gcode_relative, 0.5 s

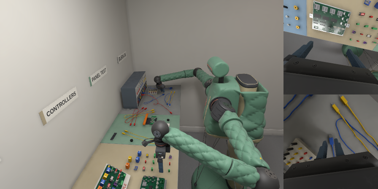R 606 -716 57, -24 -35 -91, -83 55 0, 24. L 456 699 256, 0 0 -100, 0 -100 0, 110. Base. Camera 342 1438 987, 23 -89 -40, -97 -20 -10

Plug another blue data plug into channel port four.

T1 G91 G1 X0.9 Y-0.9 Z-31.0 A-0.1 B0.1 C-3.0 S23.7
